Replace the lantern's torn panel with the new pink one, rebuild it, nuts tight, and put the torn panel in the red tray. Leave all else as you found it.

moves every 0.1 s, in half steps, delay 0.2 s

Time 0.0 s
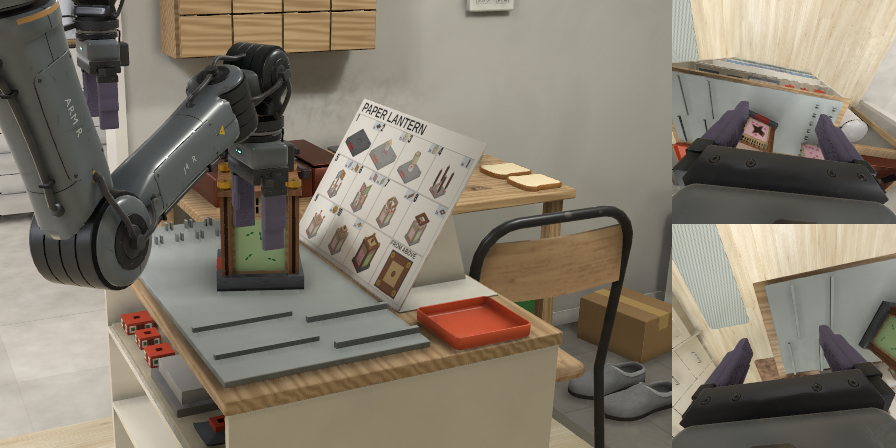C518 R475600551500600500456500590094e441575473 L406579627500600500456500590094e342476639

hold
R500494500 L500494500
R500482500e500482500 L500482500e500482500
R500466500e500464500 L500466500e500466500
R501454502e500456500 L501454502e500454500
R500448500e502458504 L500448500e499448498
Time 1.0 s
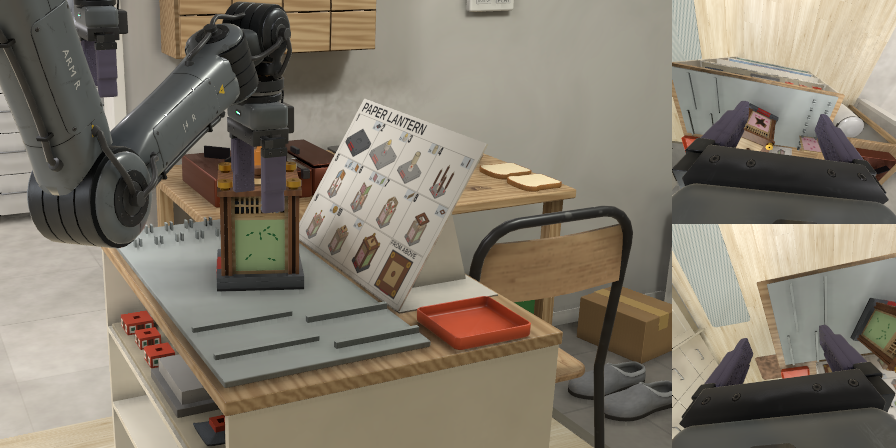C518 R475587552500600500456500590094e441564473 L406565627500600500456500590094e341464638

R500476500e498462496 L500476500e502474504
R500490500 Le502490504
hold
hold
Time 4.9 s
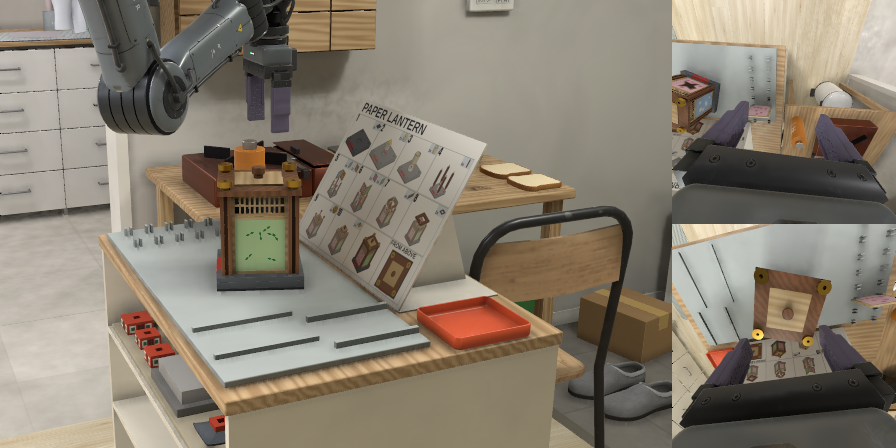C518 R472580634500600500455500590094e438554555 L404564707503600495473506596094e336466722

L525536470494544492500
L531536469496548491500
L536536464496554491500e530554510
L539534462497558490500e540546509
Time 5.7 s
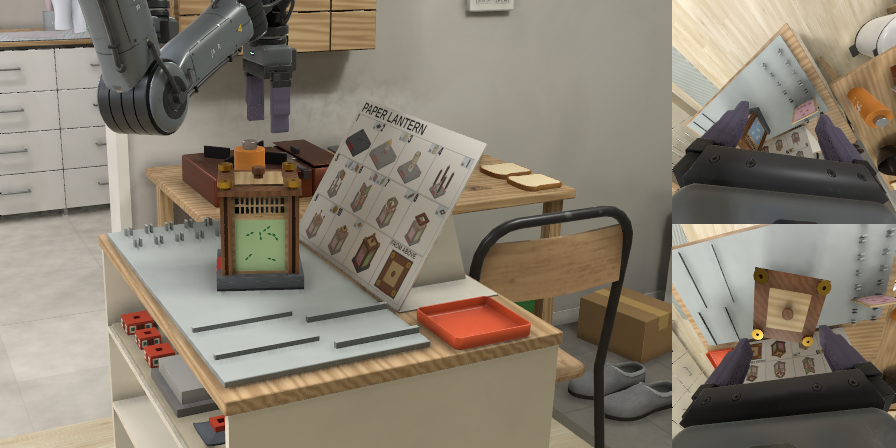C518 R472580634500600500456500590094e438555555 L418579693507598483549511586094e349489725

L539518476507566492500e564512508
L536516482508564494500e564506506
L532512488511562495500e563500504
L529510495513558496500e559498502
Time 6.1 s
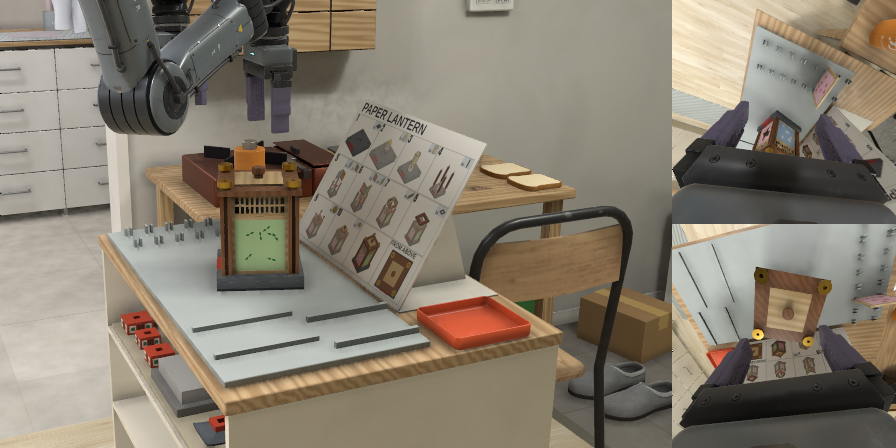C518 R472581634500600500455500590094e438555555 L427584687505599484586504551094e363492726

L525506501513554498500e555492502
L523504506512548501500e550488502
L521502510512540501500e543486501
L513500509511532499500e533486499
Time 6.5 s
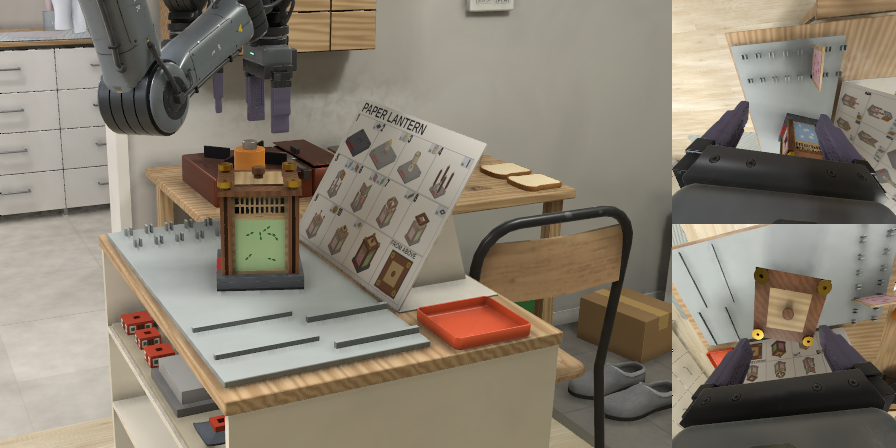C518 R472580634500600500455500590094e438555555 L432586686502600491599499514094e372491727

L509500509509526500500e524488499
L508500507505518502500e518492500
L504500504503510501500e511494499
hold
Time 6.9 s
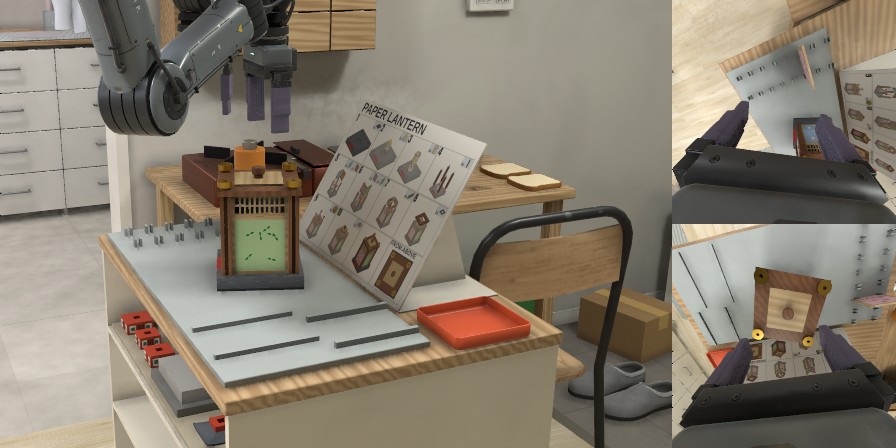C518 R472580634500600500455500590094e438555555 L436586688500600499599500486094e381488727

L500500500
hold
hold
hold
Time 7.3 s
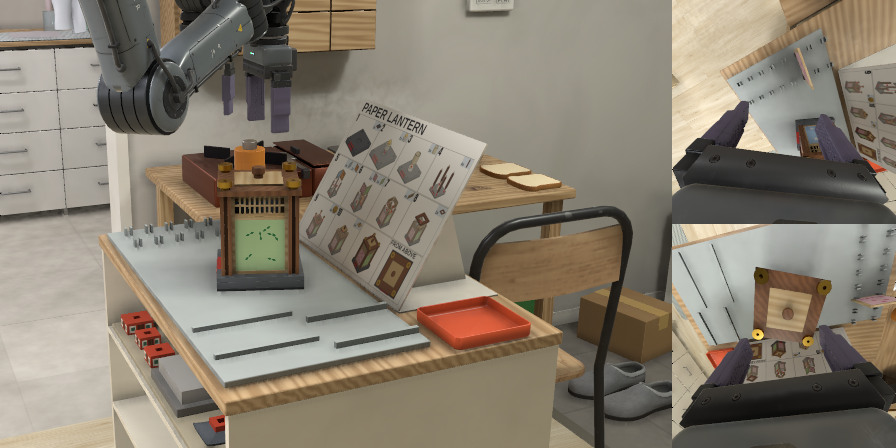C518 R472580634500600500455500590094e438555555 L437586689500600500599500483094e381488727

R504498504501498497500
R510494515504494491500
R520488530506486481500
R528480546511478472500
R531474563514470466500e537492506
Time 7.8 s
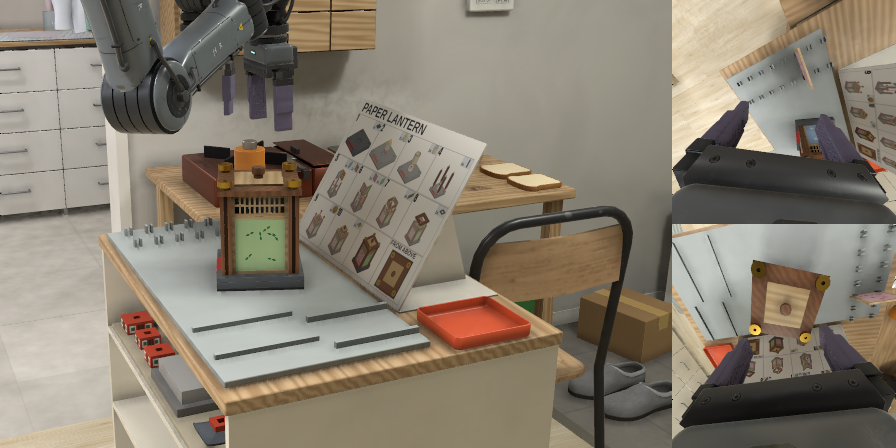C518 R474579637507600503451501587094e441554555 L437586689500600500599500483094e381488727

R529466575518460460500e542488508
R521460590522452455500e555482506
R507458599522444455500
R486464601521434456500
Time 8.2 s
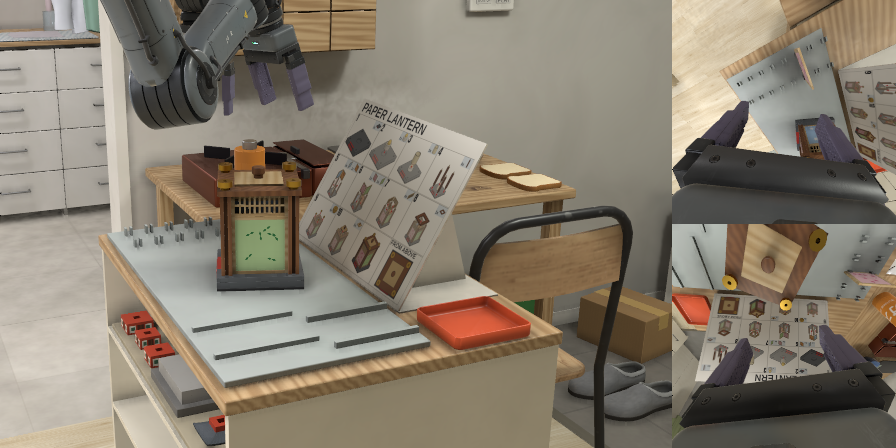C518 R480573651530594518432507573094e448552557 L437586689500600500599500483094e381488727

R464472594520426459500e575462503
R443490578514420466500e578454503
R429510554505420475500e579446505
R424528527498422483500e577438506
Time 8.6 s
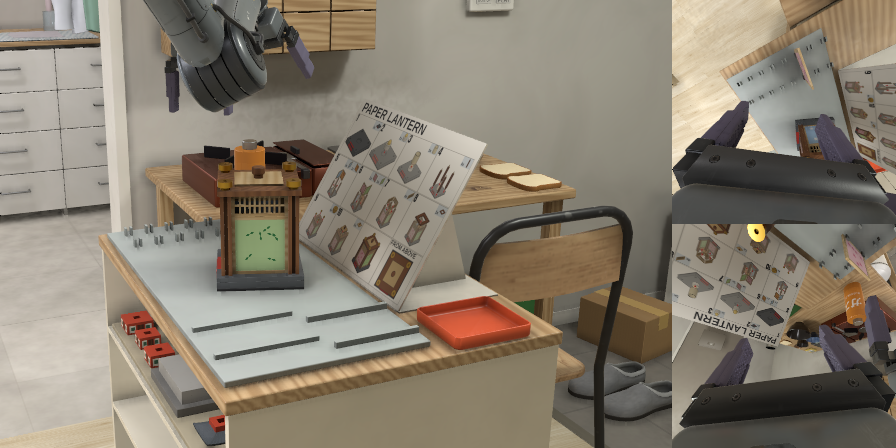C518 R475566672540577550409526534094e463545558 L437586689500600500599500483094e381488727

R430538495489428492500e574432505
R444544468482440500500e569428508
R461544448476452505500e564422512
R478542430469464509500e556418514
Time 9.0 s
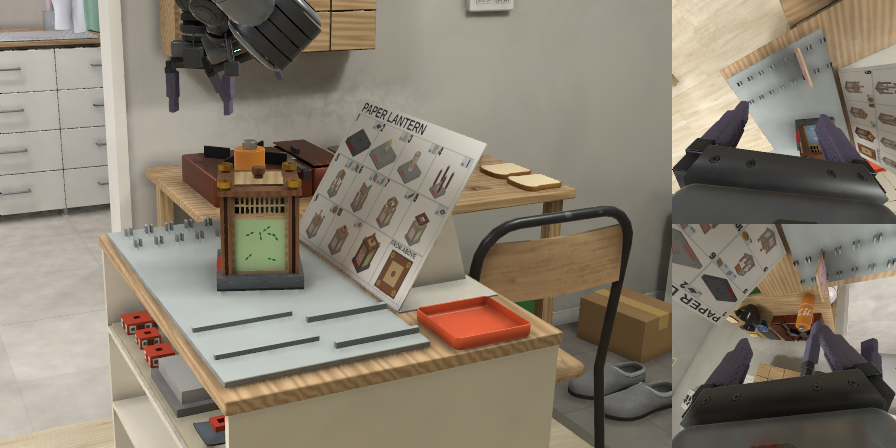C518 R460572676517575563409536481094e480531560 L437586689500600500599500483094e381488727

R497536419464474509500e549416513
R516530411462484508500e542416512
R530524404460492505500e535420512
R539516404459498503500e528424511
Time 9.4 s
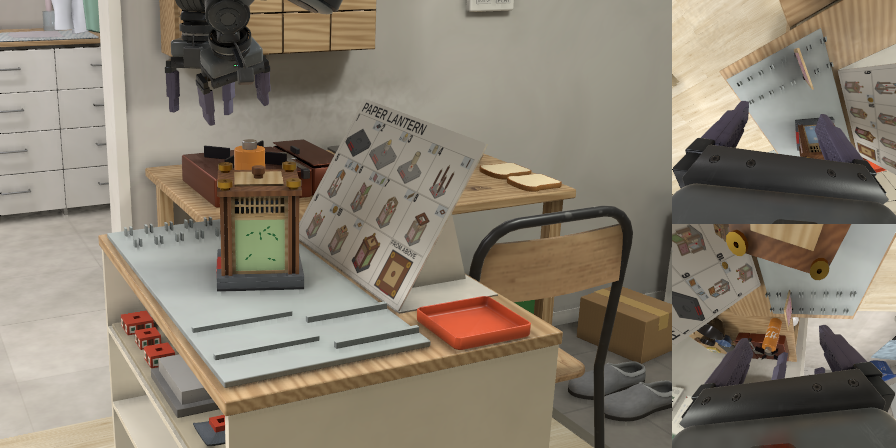C518 R457582658498590543416521451094e495510563 L437586689500600500599500483094e381488727

R545510406460504500500e522430509
R548502413463506498500e517438507
R545496424468508498500e513446504
R537492436474510497500e509456504
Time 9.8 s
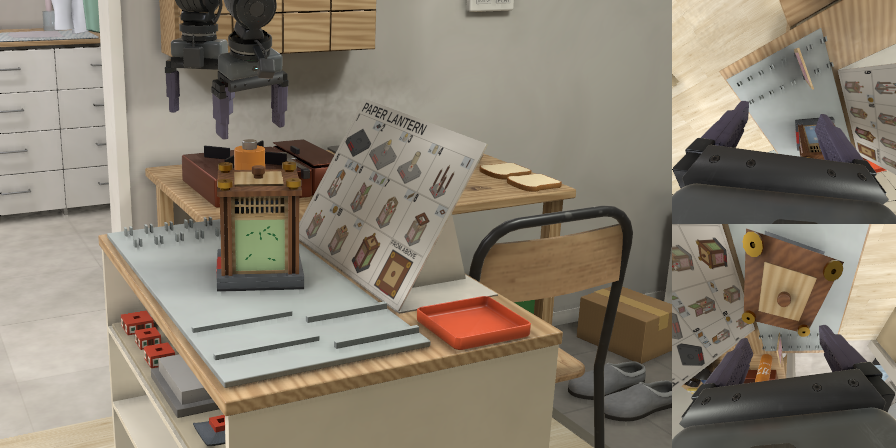C518 R467584637498599516415507448094e500495564 L437586689500600500599500483094e381488727

R529492452480508496500e505470502
R518494469486506498500e502482504
R508498485e501490502 L500500500
R502500495e501492502
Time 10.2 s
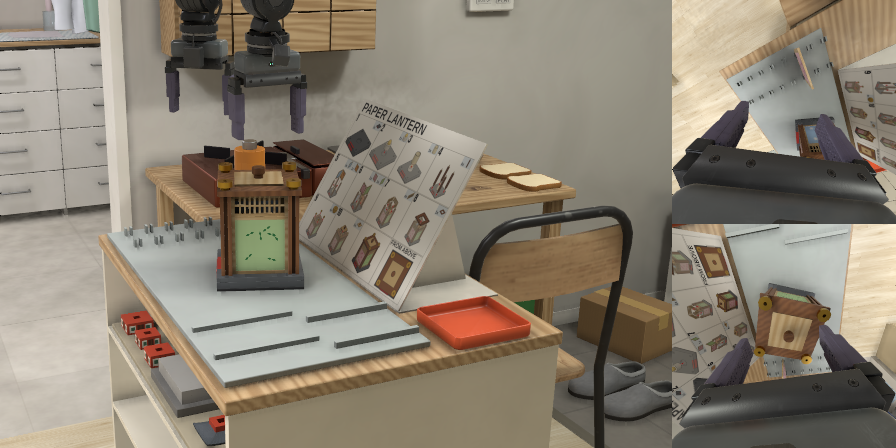C518 R473583627500600502412501452094e502489564 L437586689500600500599500483094e381488727

Re501494502
hold
hold
R496510509500500500460e494498514
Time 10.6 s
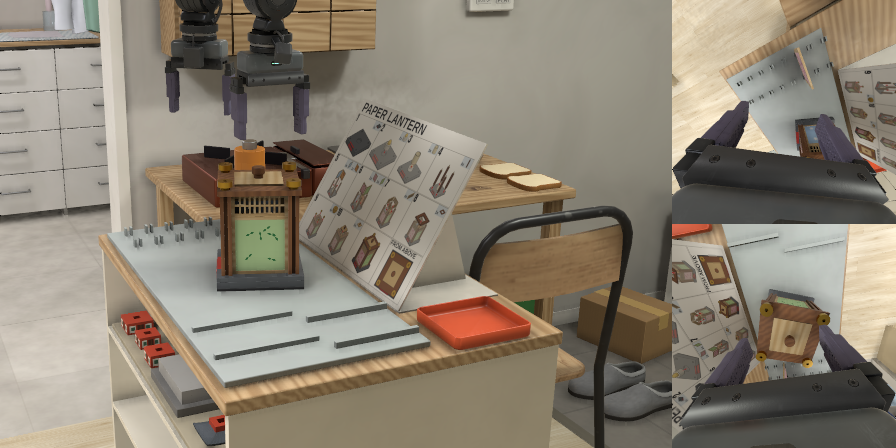C518 R474583626500600500412500453094e502487564 L437586689500600500599500483094e381488727

R489524519500500500460e489492528
R479542530500500500460
R476554537
R479552533
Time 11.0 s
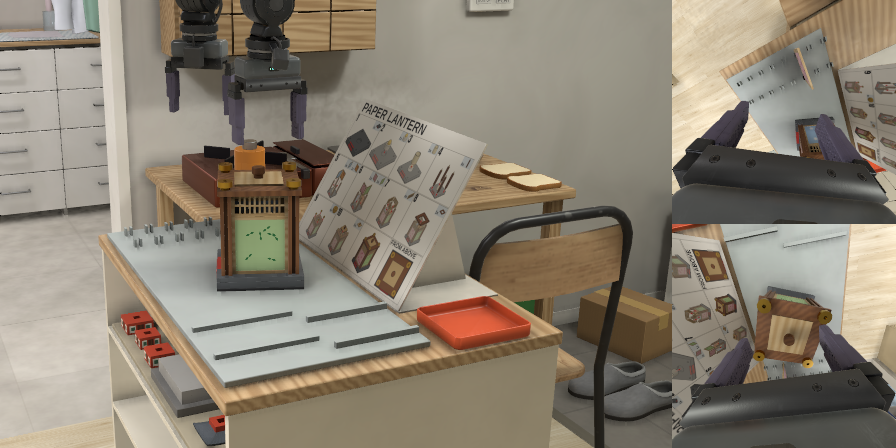C518 R472586629500600500412500453094e501486568 L437586689500600500599500483094e381488727

R487546522502500499460
R494540510500500500468e486534507
R499532503
R500522500
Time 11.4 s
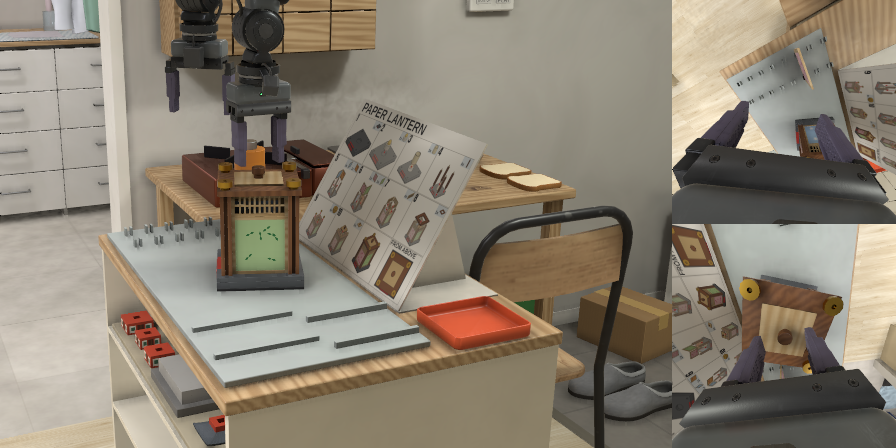C518 R468597635500600500412500453050e495493576 L437586689500600500599500483094e381488727

R500514500
hold
hold
R500500500502500499461
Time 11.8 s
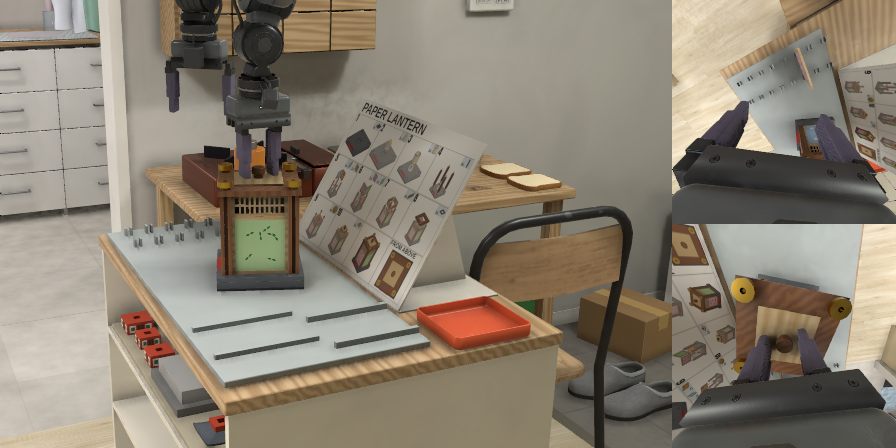C518 R468602635500600499412500453039e494498576 L437586689500600500599500483094e381488727

hold
hold
hold
hold
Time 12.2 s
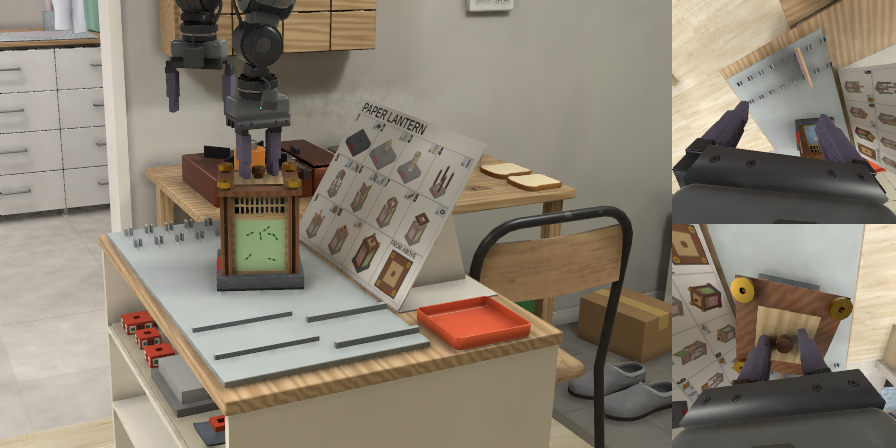C518 R468602635500600500412500453039e494498576 L437586689500600500599500483094e381488727

hold
hold
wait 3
R500492500 L500500500500514500497
R499480498 L500500500500532500490
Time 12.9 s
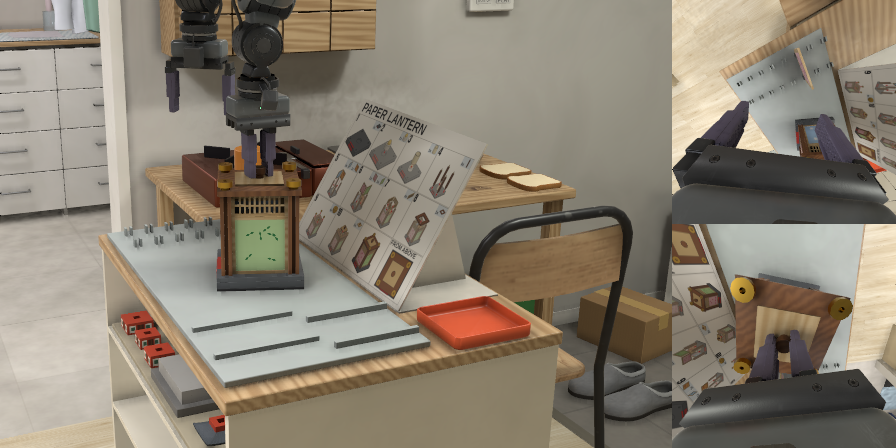C518 R468602635500600500412500453020e494498576 L437586689500600500599500483094e381488727

R499464494 L500500500500556500500
R496452487 L500500500500578500482
R485458461 L500500500500590500500
R470470437 L500500500500594500489e505486502
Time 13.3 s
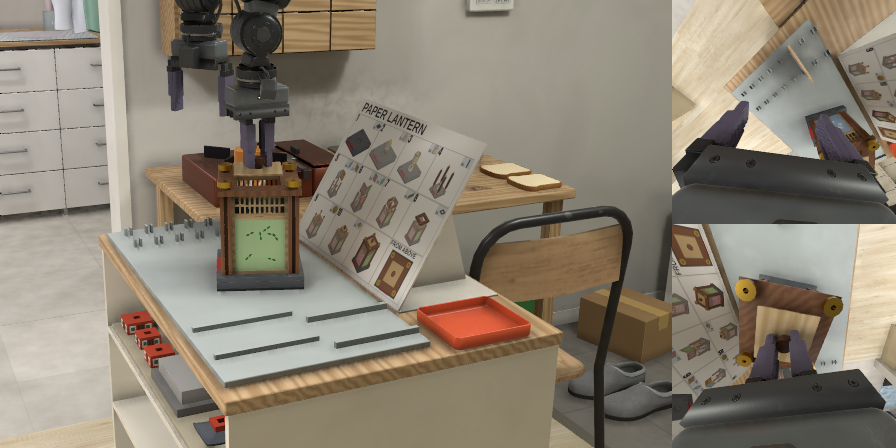C518 R467595633500600500412501453020e496494574 L437586689500600500584500445080e382487727

R461486412 L501500497500596500500
R456496403e521500449 L502498499500598500492
R453504398e518506451 L500500500500598500500
R458512407e512514453 L501500502500596500492
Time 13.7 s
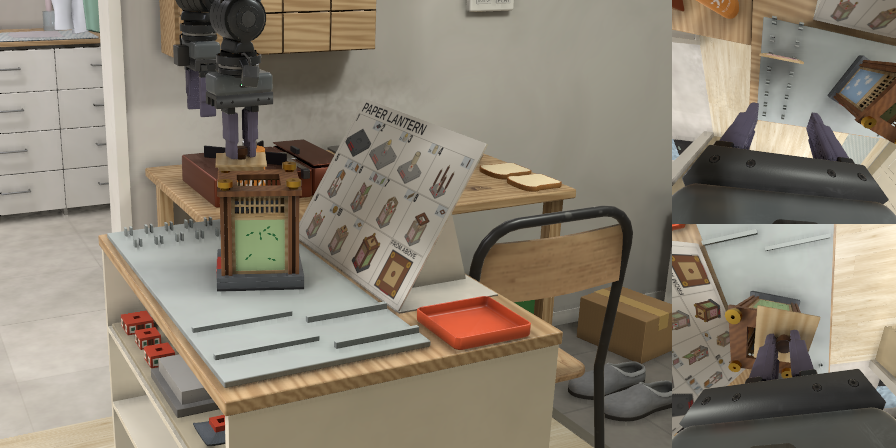C518 R461590619500600501412501453020e500493566 L437586689500600500535500406062e383486727

R468536427 L498500501500596500500
R478562453498500501500 L500500500500596500492
R488590477 L498500501500596500500
R496606493 L500500500500596500493
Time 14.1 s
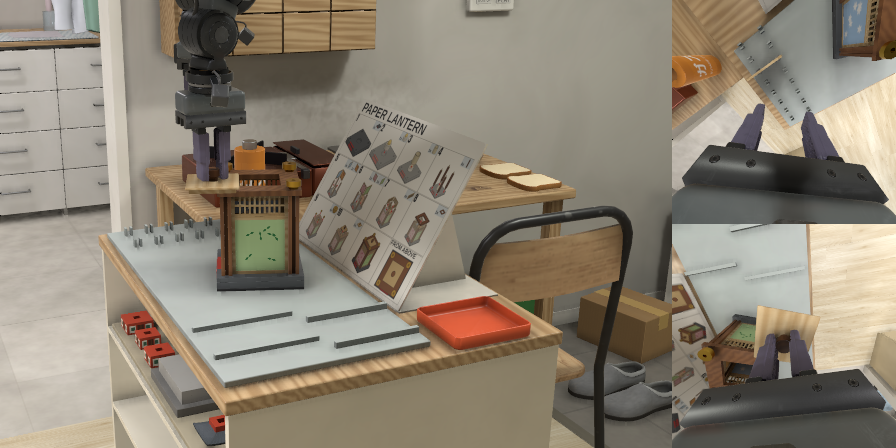C518 R453596601500600500412500453020e503496556 L437586689500600500463500407046e384484727

R500614500e475560499 L500500500500594500500
R501612502e473556505 L500500500500586500497e507488501
R501606502e470554504 L500500500500564500500
R500598500e469550505 L500500500500542500500
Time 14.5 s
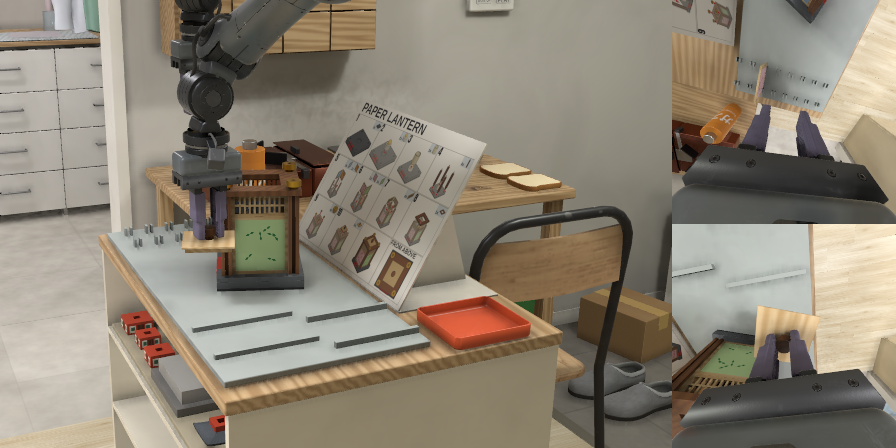C518 R452623599500600499412500453020e496513555 L437586689500600500408500462035e384482727

R500578500 L500500500500522500500
R501556502e477536494
R503532501e484528486
R500516500500500500519e491518487
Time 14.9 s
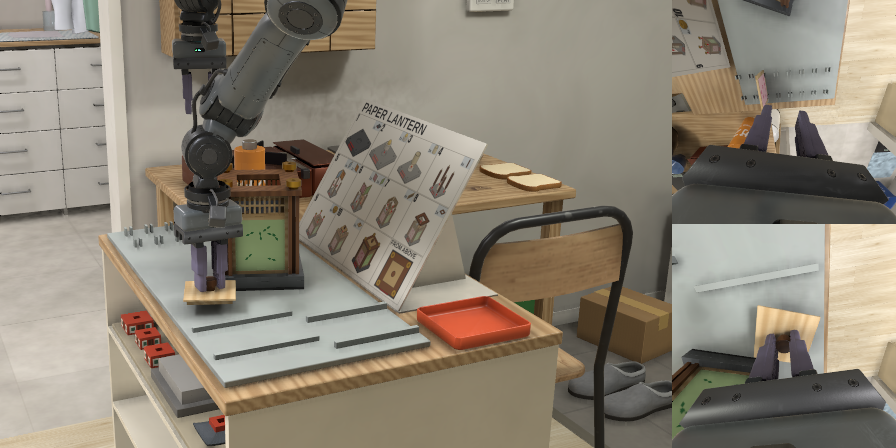C518 R452640599500600500412500453020e490523555 L437586689500600500402500481035e385481727

R500506500
hold
hold
R500500500
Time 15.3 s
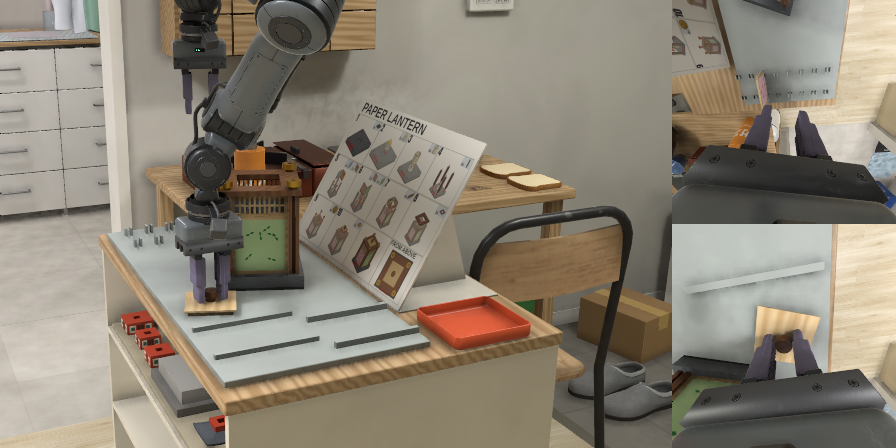C518 R452643599500600500412500453034e489525553 L437586689500600500402500481035e385482727

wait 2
R500486500 L514502488500506500500
R501468502500504500496 L529506474500512500500
R504438504500516500500 L553512453500522500500
R503410510500530500500e526468485 L571516437500532500500
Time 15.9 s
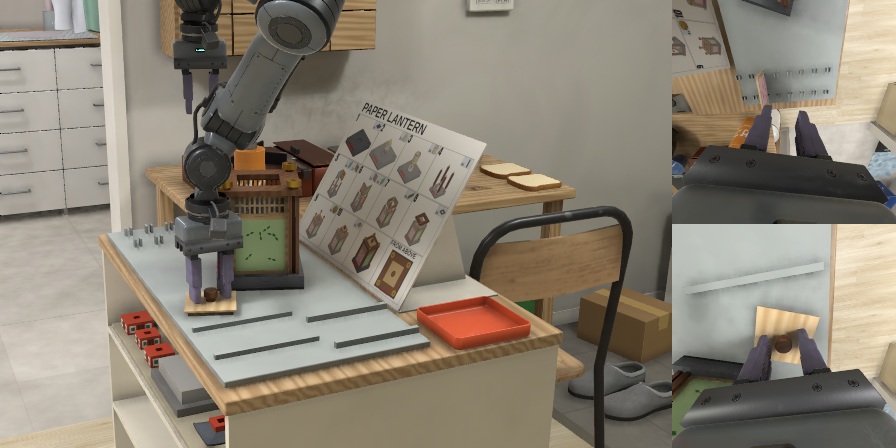C518 R451642599500600500412500453039e489525553 L438586688500600500402500482035e386482726

R504388513500546500500e528462488 L584518427500536500500
R504376521500560500500e524462495 L587518423500538500500
R506378526500566500500e522454513 L586520421500540500500
R508386534498566501500e526428543 L587518423500540500500
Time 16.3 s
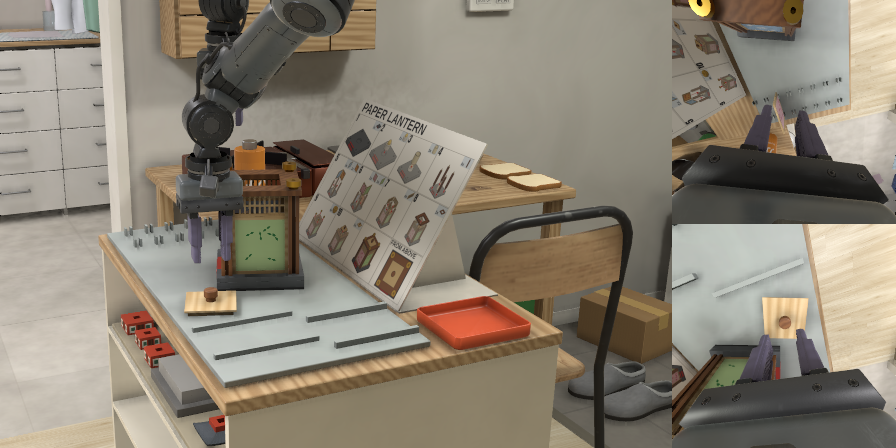C518 R452620601500600501402500479035e496516550 L455590673500600500400500508035e412486716

R511414553498566501500e517414574 L584518427500538500500
R513446570497560499500e503432577 L578516432499534498500
R511474566498546501500e491470554 L556512447499526498500
R509492549500530500500 L535508467500516500500
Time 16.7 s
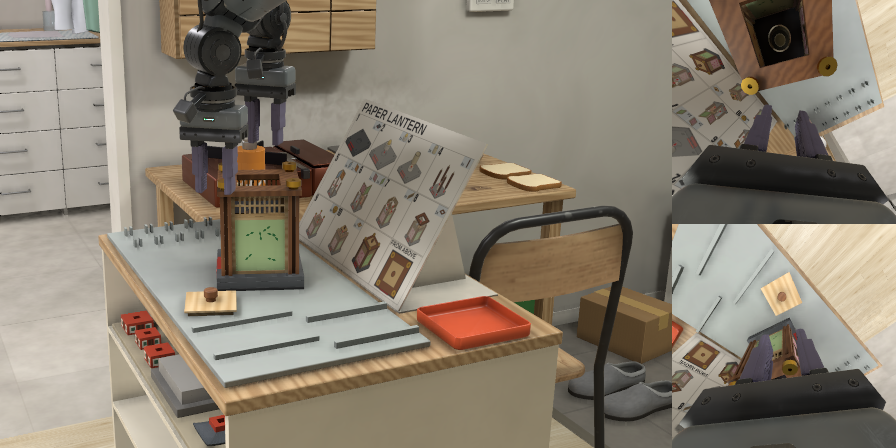C518 R454598611500600500404500528035e499501562 L473595656500600500407500536035e431489700

R505500527500514500500 L517504485500508500500
hold
hold
hold
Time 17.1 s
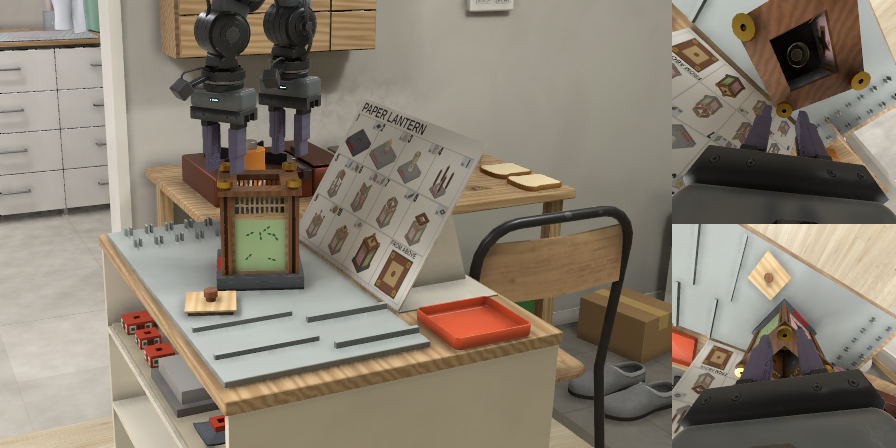C518 R456596620500600500411500546035e498500566 L480596650500600500411500546035e435490695

hold
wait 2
R500508500 L500508500
R500518500 L501518502
R498524501 L498526501
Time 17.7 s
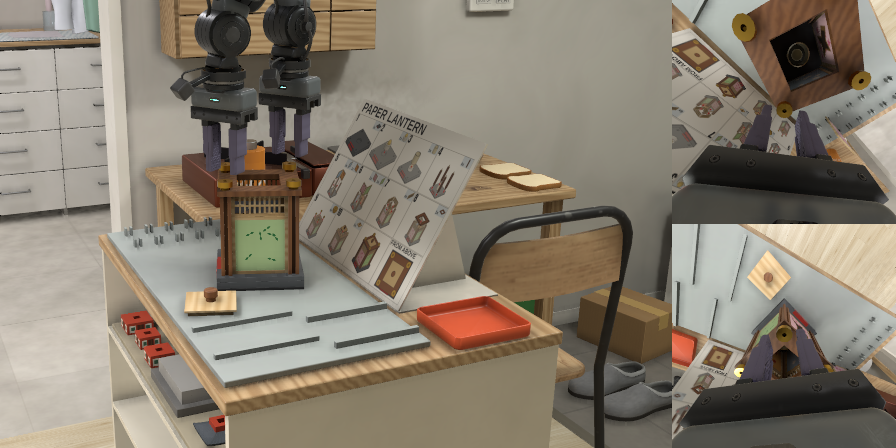C518 R456596620500600500411500546035e498500566 L480596650500600500411500546035e435490695

R498528501 L500528500
R497522499 L500524500
R500514500 L500514500
hold
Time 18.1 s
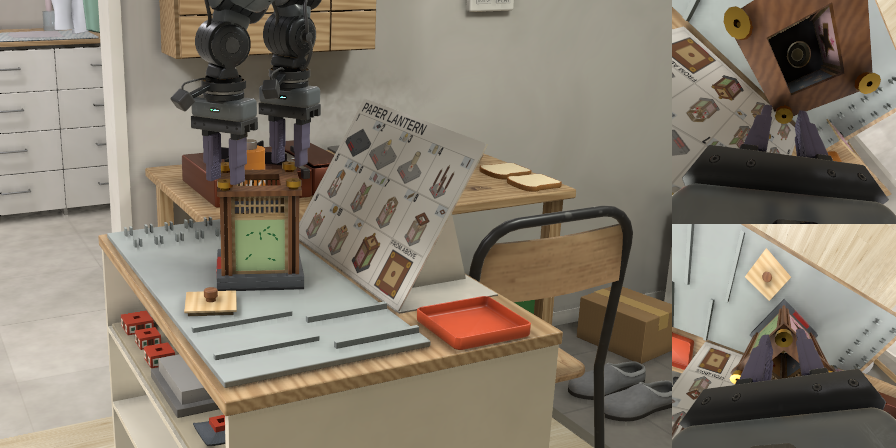C518 R456602620500600500411500546035e496504566 L480602650500600500411500546035e435493693

L500502500
hold
R500500500500500500465 L500500500500500500465
hold
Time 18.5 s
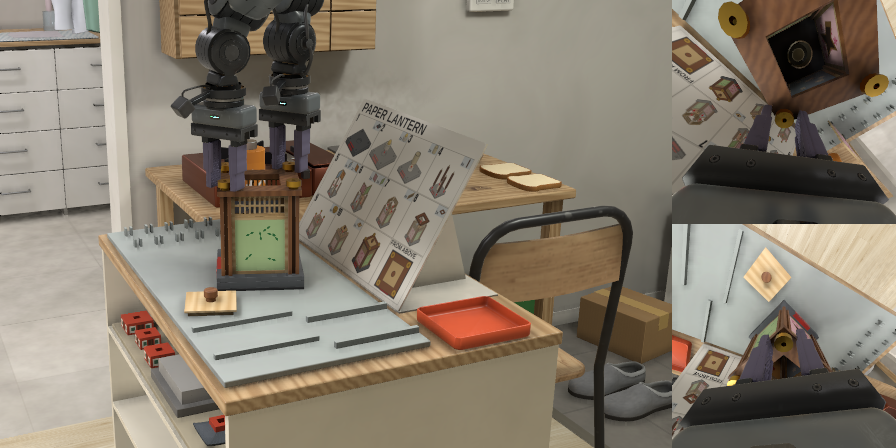C518 R456603620500600500411500546035e496504566 L480603650500600500411500546035e435494693

hold
L500500500
hold
hold
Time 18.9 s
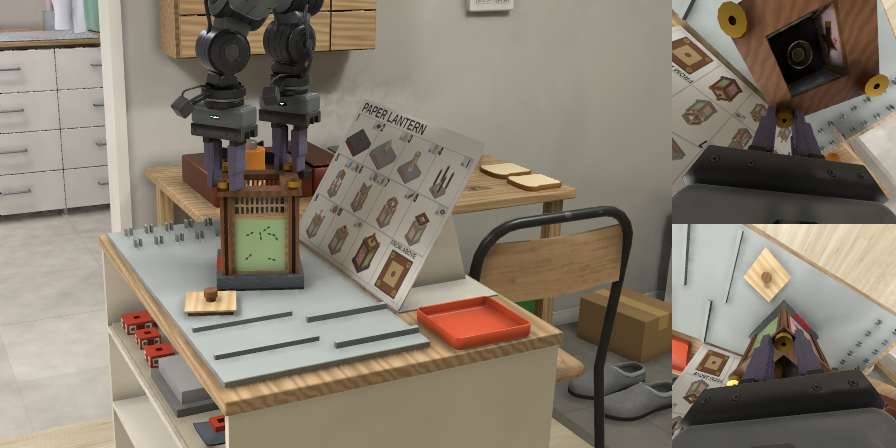C518 R456603620500600500411500546024e496504566 L480603650500600500411500546024e435494693

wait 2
R500500500500470500500 L500500500500468500500
R500500500500436500500e504478512 L500500500500434500500
R500500500500408500500 L500500500500410500500
R500500500500392500500e504464521 L500500500500392500500
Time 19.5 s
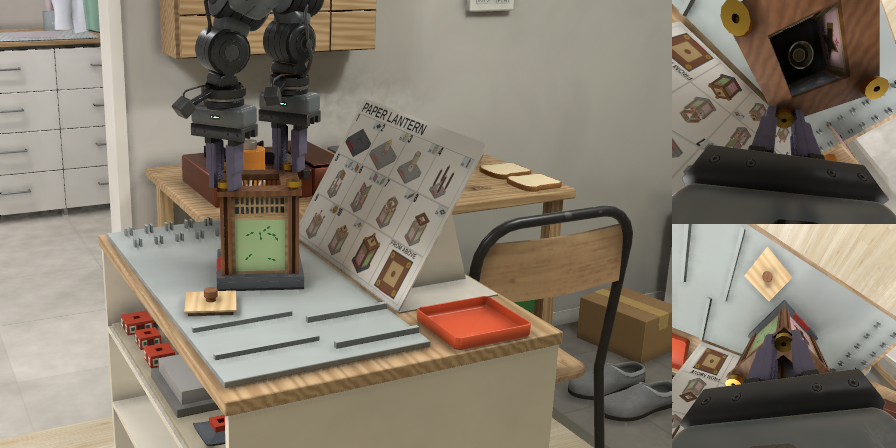C518 R456603620500600500407500538023e496504567 L480603650500600500407500538023e435494693

R500500500500386500500 L500500500500384500500
R500500500500384500500e499462525 L500500500500384500500
R500500500500382500500 L500500500500384500500
R500500500500382500500e494462528 L501500502500384500500
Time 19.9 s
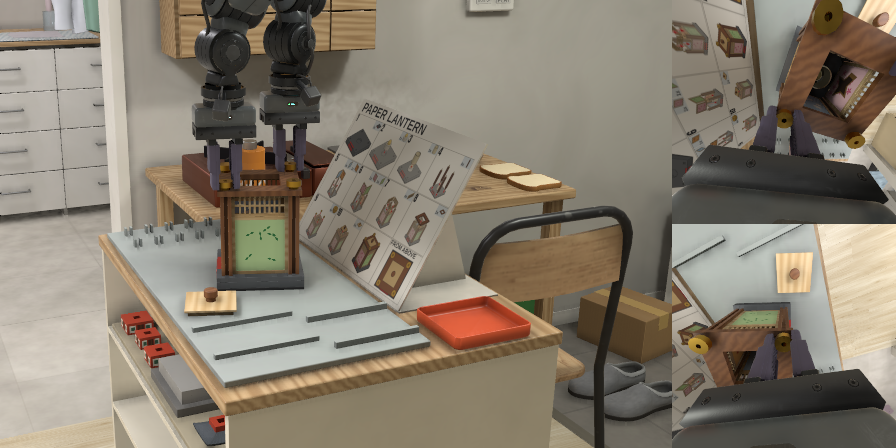C518 R456603620500600500407500463022e497496571 L480603650500600500407500462023e432501694

R500500500500384500500 L501500502500382500500
R502500499500384500500e490458530 L501500502502382499500e496508500
R502500499500384500500e492472520 L503500501502384499500e502496499
R500500500500384500500e497490508 L503500501500384500500e500498500
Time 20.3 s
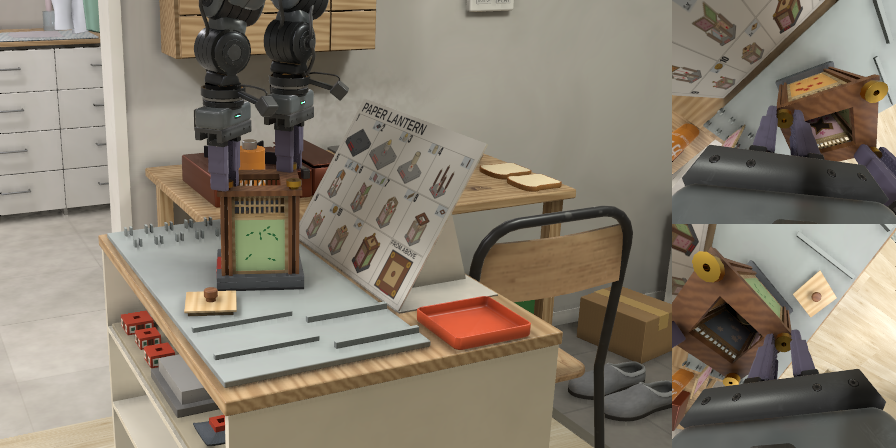C518 R456603620500600500471500404022e496488577 L480603650500600500471500404023e428507695

R501500502500384500500e499498503 L501500502502384499500e502498499
R501500502500382500500e500502500 L501500502502384499500e500502500
R501500502500382500500e499496503 L501500502502382499500e500498500
R500500500502384499500e499494503 L501500502502382499500e500500500
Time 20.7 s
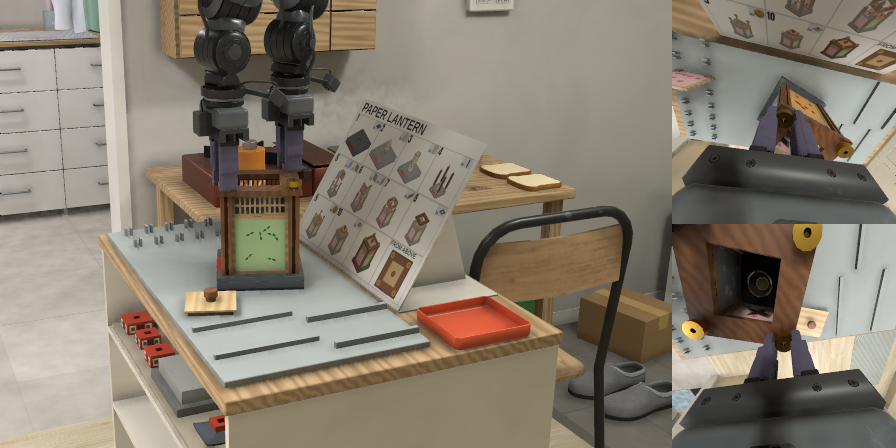C518 R456603620500600500556500417022e494484580 L480603650500600500556500417023e429507694

R501500502502384499500e502500499 L501502502500384500500e502500499
R501500502500384500500e500500500 L501502502500384500500e502498499
R501500502500384500500e498498501 L501502502500384500500e499502498
R500502500500384500500e501502497 L501502502500384500500e500500500
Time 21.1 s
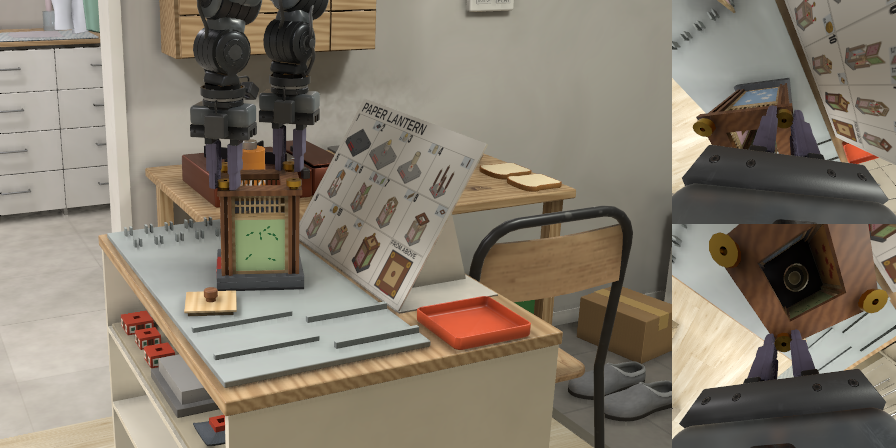C518 R456603620500600500600500491022e494484580 L480603650500600500600500491022e429507695

R500502500500382500500e501502497 L501502502502382499500e500502500
R500502500500382500500e501498502 L500502500502384499500e500500500
R500502500500384500500e500500500 L500502500500384500500e500498500
R500502500500386500500 L498502501500386500500e498500501
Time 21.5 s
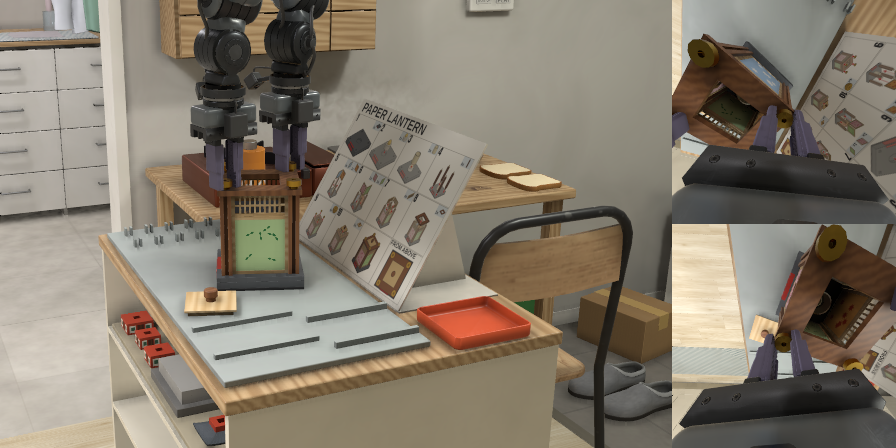C518 R456603620500600500561500579022e494483580 L480603650500600500561500579022e429507694

R500502500500402500500 L498502501502402499500
R500502500500424500512 L500502500502424499512
R500502500500456500500 L500502500500456500500
hold
